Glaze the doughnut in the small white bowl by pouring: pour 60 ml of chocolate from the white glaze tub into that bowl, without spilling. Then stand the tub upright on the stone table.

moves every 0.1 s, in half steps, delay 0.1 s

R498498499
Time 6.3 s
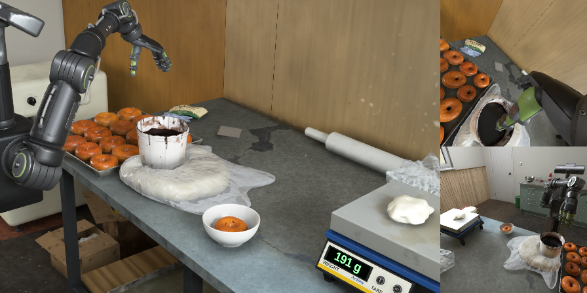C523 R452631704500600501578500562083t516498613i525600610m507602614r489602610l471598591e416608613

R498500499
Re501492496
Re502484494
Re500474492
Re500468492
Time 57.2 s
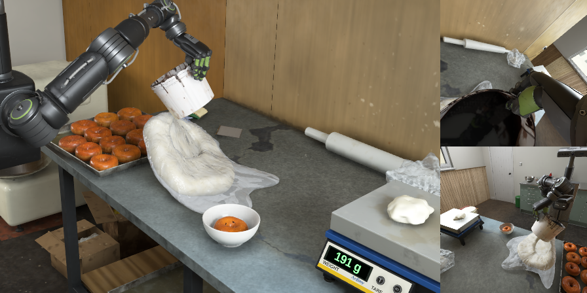C523 R492628685503600501594497466003t516536612i526555611m503557616r489549610l472553598e437595618

hold
hold
hold
hold
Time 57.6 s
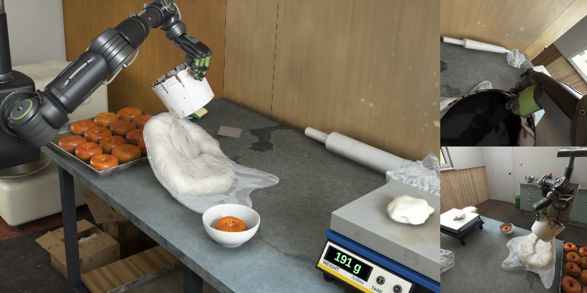C523 R492628685503600501594497466003t516536612i526555611m503557616r489549610l472553598e437595618

hold
hold
hold
hold
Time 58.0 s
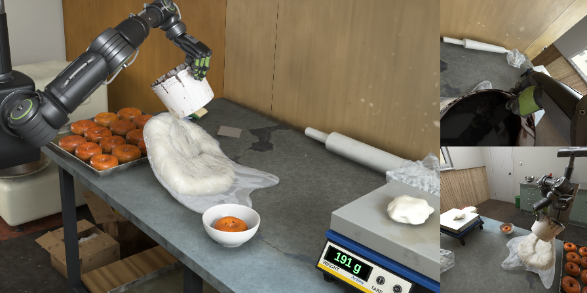C523 R492628685503600501594497466003t516536612i526555611m503557616r489549610l472553598e437595618

R497466489504498507500
R498466491504492507500
R499466496504484509500
R498464499506476510500
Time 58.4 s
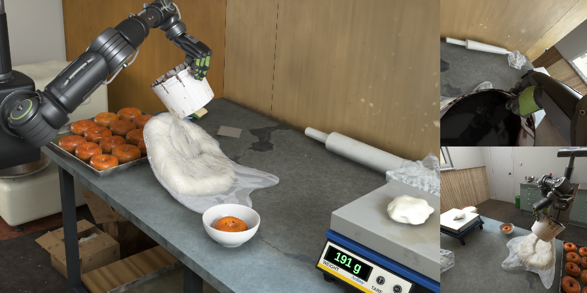C523 R492628685504600501595497469003t516536612i526555611m503557616r489549610l472553598e437595618

R499464504506470510500
R498464508504464509500
R497462510504460509500
R495462511504458509500
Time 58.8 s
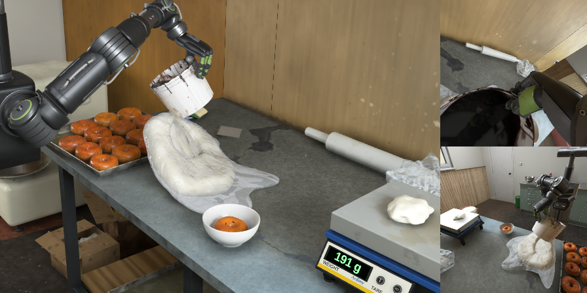C523 R493627689503600502600497491002t517537612i526556611m503556616r489548610l472553598e439594615

R486496515501456511500
R489506520500460506500t505528485i496483492m502488493r499497499e522516485
R491500520500464506500e518516488
R490488516500470506500e508510494
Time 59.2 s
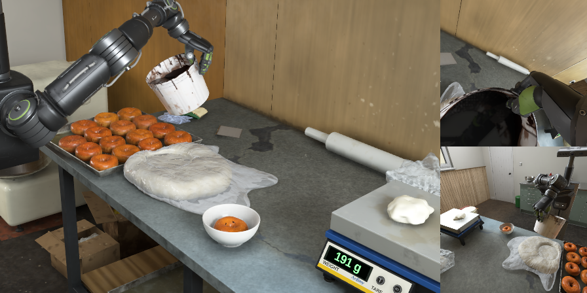C523 R492626692501600502598499519001t516539612i525555611m507557616r488548610l472553598e441594611

R485486509500478506500e503506497
R485486502501486504500e502504499
R492486500501492504500e499504502
R494488498m496487493r501499499e498502506
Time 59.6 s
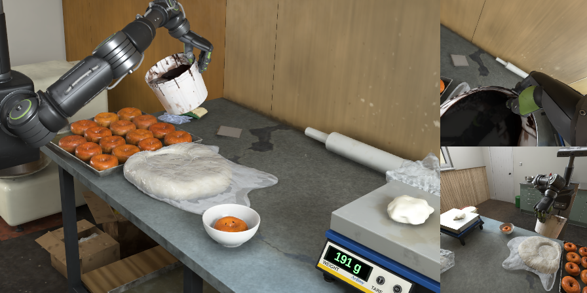C523 R491626694500600503594499533000t517539612i524555611m509556615r488547610l472553598e443595609

R497490497498500506500e496504507
Re496502507
R493488496498502508500
Rt505530484m496486493r500501501
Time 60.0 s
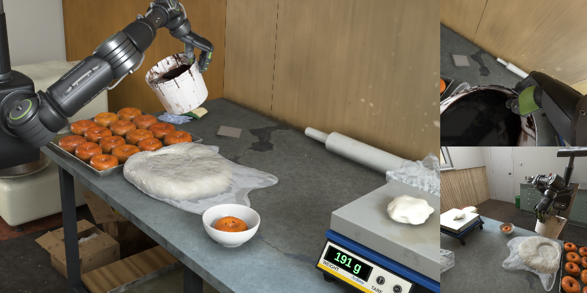C523 R491626695499600503594500534001t517538612i524555611m509555614r489546609l472553598e443595609

hold
R493490496500500506500
hold
hold
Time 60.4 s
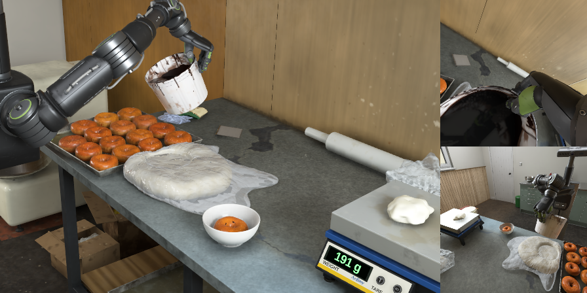C523 R491626695498600502594501533001t517539612i524555611m508556615r489547610l472553598e443595610

hold
hold
hold
Ri497484493
